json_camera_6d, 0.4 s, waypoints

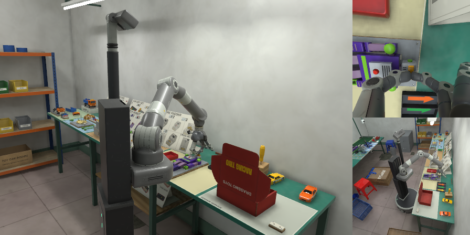R 153 254 1867, -1 96 26, 73 -17 66, 0, tips 0 -12 158, 30 120 161, 0 8 161, -30 120 161. Base. Camera 1558, 3 -97 -24
{"arm": {"position": [0.153, 0.254, 1.867], "rotation": [-0.683, -0.202, 0.702, 0.730, -0.172, 0.661], "gripper": 0.000, "thumb": [0.000, -0.012, 0.158], "index": [0.030, 0.120, 0.161], "middle": [0.000, 0.008, 0.161], "ring": [-0.030, 0.120, 0.161]}, "base": [0.000, 0.000, 0.000]}

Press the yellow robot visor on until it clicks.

{"arm": {"position": [0.153, 0.266, 1.870], "rotation": [-0.683, -0.200, 0.703, 0.731, -0.179, 0.659], "gripper": 0.000, "thumb": [0.000, 0.005, 0.146], "index": [0.030, 0.114, 0.167], "middle": [0.000, -0.020, 0.139], "ring": [-0.030, 0.113, 0.166]}, "base": [0.000, 0.000, 0.000]}
